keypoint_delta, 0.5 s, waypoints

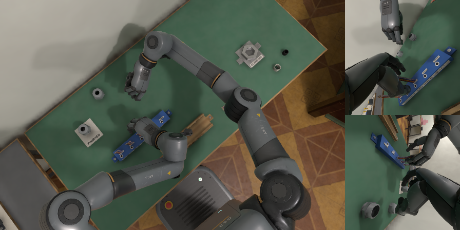R -171 963 284, -68 74 -2, 1 -1 -100, 19, tips 17 22 108, 26 71 109, 6 44 75, -13 40 67. L -118 973 109, -35 92 -16, 63 10 -77, 42, tips 17 -18 123, 26 -76 125, 6 -76 125, -15 -76 121. Camera 1057, -1 98 18, 100 1 0

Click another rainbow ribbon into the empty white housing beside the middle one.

R541512539484483509522522519t500500500i500500500m500500500r500500499 L512450511503499496498499503t500501500i500501500r500500500
